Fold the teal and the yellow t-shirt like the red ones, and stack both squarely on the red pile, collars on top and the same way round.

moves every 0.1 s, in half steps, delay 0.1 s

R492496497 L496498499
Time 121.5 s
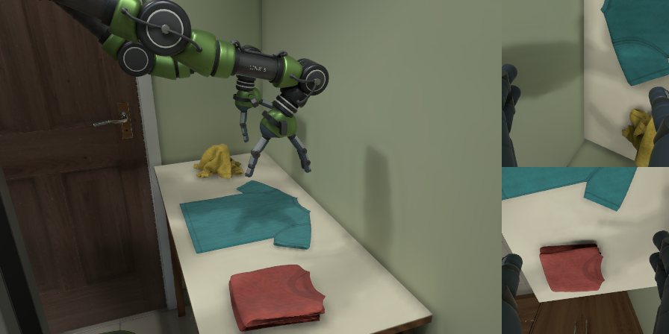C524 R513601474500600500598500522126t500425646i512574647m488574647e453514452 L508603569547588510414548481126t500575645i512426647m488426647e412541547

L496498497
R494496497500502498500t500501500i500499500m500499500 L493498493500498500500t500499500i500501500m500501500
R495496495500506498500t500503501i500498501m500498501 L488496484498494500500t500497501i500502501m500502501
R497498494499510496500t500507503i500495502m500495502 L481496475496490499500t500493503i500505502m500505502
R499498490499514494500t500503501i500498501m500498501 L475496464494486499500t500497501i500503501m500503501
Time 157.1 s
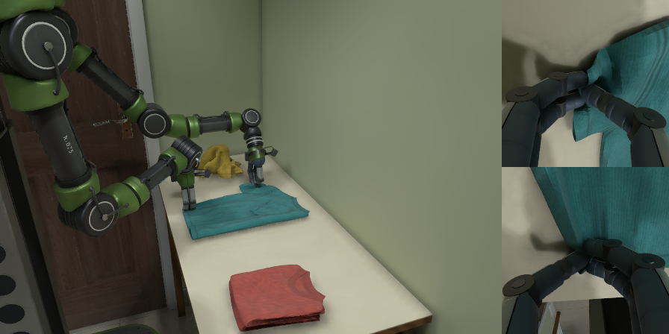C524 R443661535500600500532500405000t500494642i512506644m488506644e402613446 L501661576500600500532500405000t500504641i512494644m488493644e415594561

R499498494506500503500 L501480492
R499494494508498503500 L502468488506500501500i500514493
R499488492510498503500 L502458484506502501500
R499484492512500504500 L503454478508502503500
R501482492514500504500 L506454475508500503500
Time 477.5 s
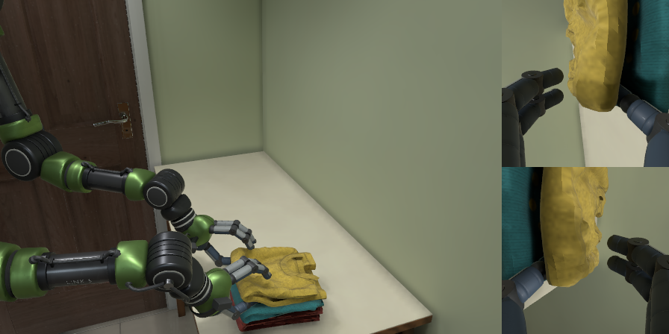C524 R499638408573538557530407523044t500469645i512530647m488530647e378589369 L492638439591537481463593508044t500531645i512470646m488470646e365587469

R498498473t500499500i500501500m500501500 L484498526i500499500m500499500
R496498471 L482498526
R496498469 L482496526
R494498469 L482496526
R494498471498502500500 L480498526
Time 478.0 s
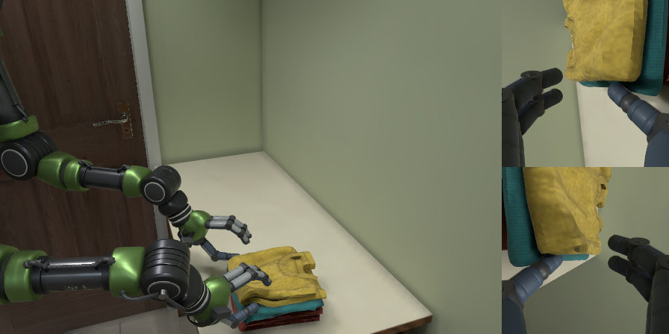C524 R498638402573537558530407523046t500468645i512531647m488531647e377589369 L489638444591537481464593508045t500532645i512469646m488469646e361588471

R492496473 L479496523
R488494472 L477496521500500502500
R484492472498500502500 L473494521501500504500
R479492473497500504500 L471492518
R480490471497500504500 L467490518501500504500
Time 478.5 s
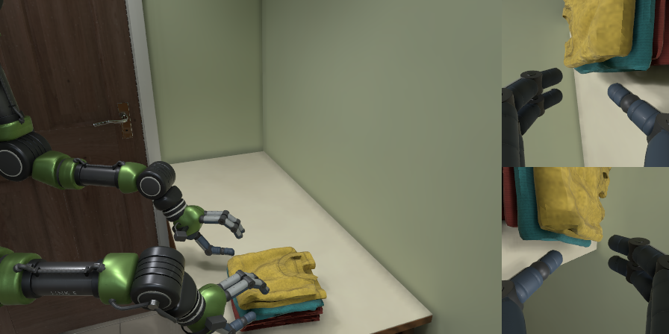C524 R497637396573538557530408524046t500468645i512531647m488531647e375589370 L484637449590538481462592508045t500532645i512469646m488469646e356589472

R479488473 L468490516
R485492480498500502500 L478490511
hold
L496498501
hold
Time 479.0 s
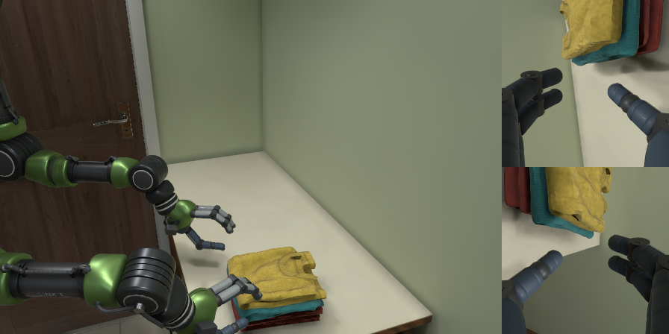C524 R493636391572541556532409525046t500468645i512531647m488531647e373589370 L479636452590540481461591509045t500532645i512469646m488469646e351589473

R498498502
hold
hold
R496496499502500500500m500501500 L496496501498498500500t500501500m500499500
R496494497504502503500t500498500i500502500m500502500 L496494501496498501500t500502500i500498500m500498500
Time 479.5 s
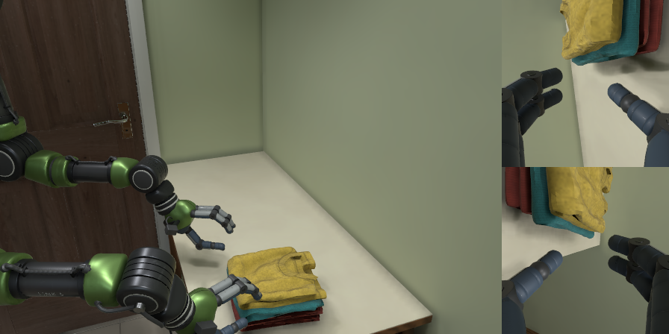C524 R493636391572541556532409525046t500468645i512531647m488531647e373589370 L479636452590540481461592508045t500532645i512469646m488469646e351589473

R497490495505504505500 L494490501492494501500
R495484493509508507500t500497500i500503500m500503500 L492484503488492502500t500503500i500497500m500497500
R493478491513510512500 L488478502483488504500
R489472490516512514500t500496500i500504500m500504500 L485474504479486503500t500504500i500496500m500496500
R489468488520514517500i500504500m500504500 L481468503473482504500t500504500i500496500m500496500
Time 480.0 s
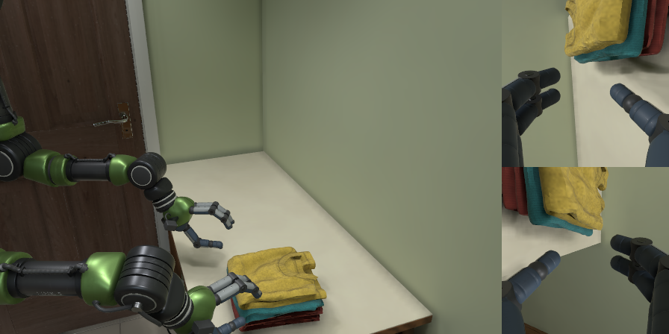C524 R492633390573541555537409519051t500465645i512533647m488533647e373589370 L478633452590540483459591500051t500534645i512467646m488467646e349589473

R487464488522516519500t500496500i500504500m500504500 L481466503469480504500t500504500i500496500m500496500
R487462488525518522500t500496500i500504500m500504500 L481462503467480506500t500504500i500496500m500496500
R487462490525520522500t500496500i500504500m500504500 L484462502467478506500t500504500i500496500m500496500
R489464492525520522500t500495500i500505500m500505500 L484464502467478506500t500505500i500495500m500495500
R489464494527520522500 L486464498465476505500
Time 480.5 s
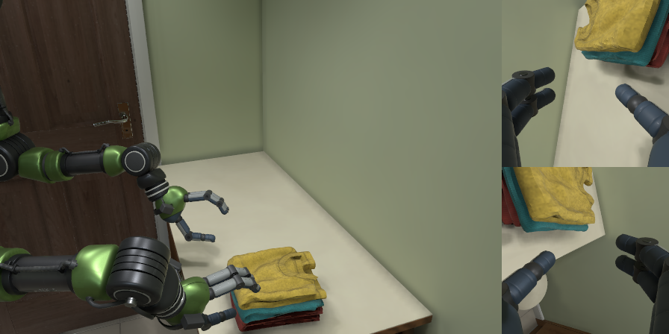C524 R490626387573543553551414499062t500460645i512539647m488539647e373589371 L474626453590541487457587474062t500540645i512461646m488461646e345589474

R488466496527520524500t500494500i500506500m500506500 L488466498463476505500t500506500i500494500m500494500
R488466498529520524500t500496500i500504500m500504500 L488466496461476507500t500503500i500496500m500496500
R488466498529520526500t500494500i500507500m500507500 L488466496461476507500t500506500i500493500m500493500
R488466498529522524500t500496500i500504500m500504500 L488466496463474507500t500504500i500496500m500496500
R490466499529522524500t500493500i500507500m500507500 L490466497463474507500t500507500i500493500m500493500
